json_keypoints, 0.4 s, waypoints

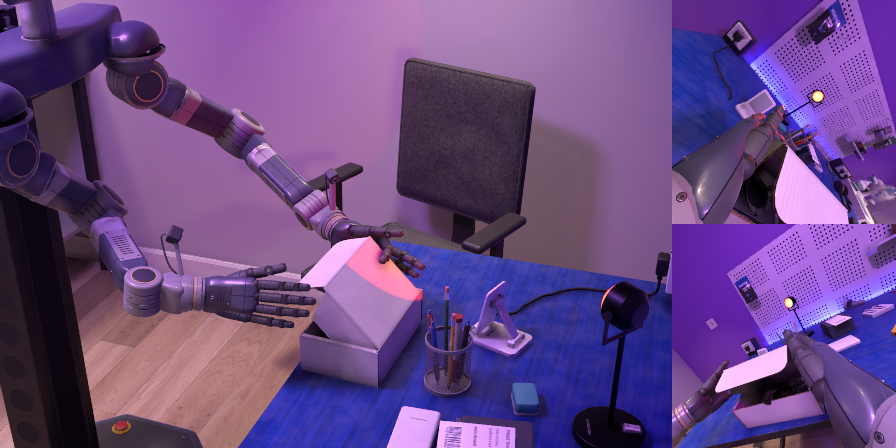R 498 -41 903, 39 86 -34, 92 -33 20, 30, tips 56 104 74, 26 143 97, 4 153 102, -18 145 98, -40 123 85. L 614 114 899, 32 -95 0, -94 -32 15, 0, tips 55 -104 74, 20 -75 126, 4 -153 102, -18 -145 97, -40 -119 89. Base. Camera 1122 -1300 1722, -33 83 -45, 93 36 -2
{"right": {"points": [451.5, -144.1, 943.9, 474.9, -33.1, 897.7, 520.7, -49.6, 907.9], "thumb": [55.8, 103.6, 74.5], "index": [26.3, 143.3, 97.4], "middle": [3.9, 153.3, 102.3], "ring": [-18.2, 144.6, 97.9], "little": [-40.1, 123.3, 84.8]}, "left": {"points": [575.8, 227.1, 899.2, 605.1, 110.3, 900.2, 623.8, 116.7, 897.2], "thumb": [55.3, -104.0, 74.4], "index": [19.7, -75.3, 125.6], "middle": [4.4, -153.2, 101.8], "ring": [-17.9, -145.2, 97.1], "little": [-40.1, -118.7, 89.3]}, "base": [0.0, 0.0, 0.000]}

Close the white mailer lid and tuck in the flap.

{"right": {"points": [414.9, -128.0, 971.2, 431.6, -35.1, 893.0, 478.3, -45.4, 906.5], "thumb": [54.9, 103.8, 75.3], "index": [26.4, 143.1, 97.6], "ring": [-17.8, 144.0, 98.4], "little": [-40.0, 123.3, 84.8]}, "left": {"points": [575.3, 226.8, 898.4, 604.6, 110.0, 899.6, 623.8, 116.6, 896.4], "thumb": [55.2, -104.1, 74.4], "index": [19.0, -73.4, 125.5], "middle": [4.5, -152.5, 102.4], "ring": [-18.0, -145.2, 97.1], "little": [-40.2, -118.6, 89.4]}}
